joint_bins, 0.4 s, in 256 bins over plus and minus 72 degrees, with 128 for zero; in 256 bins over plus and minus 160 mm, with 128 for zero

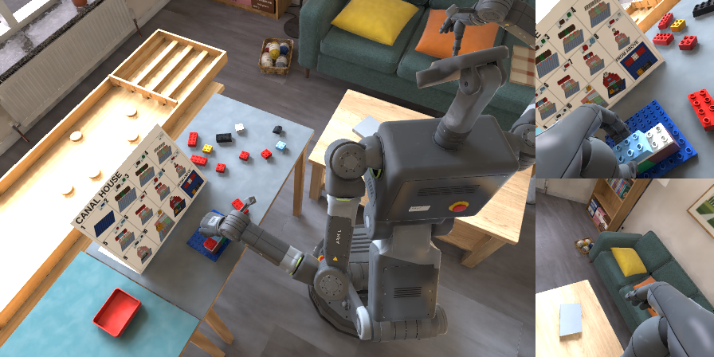R joints 100 47 -65 114 -106 101 -119, 451 -186 421, 0 1 -100, 100 0 0, 96, tips 15 -12 123, 21 106 124, 4 106 125, -13 107 122, -28 104 102. L joints -46 4 76 118 50 -64 -3, 4 602 68, 1 2 -100, -58 -81 -2, 25, tips 14 -26 124, 23 -67 125, 5 -67 124, -10 -43 56, -22 -42 51. Torso joints 314. Base. Camera -508 416 1207, 53 1 -85, -5 -100 -4

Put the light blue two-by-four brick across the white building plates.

128 128 128 128 128 128 128 255 128 128 128 128 128 128 128 128 128 128 128 128 128 128 128 127 129 130 130 129 126 129 28 129 122 124 128 131 127 128 131 126 128 128 128 128 128 128 128 128 128 128
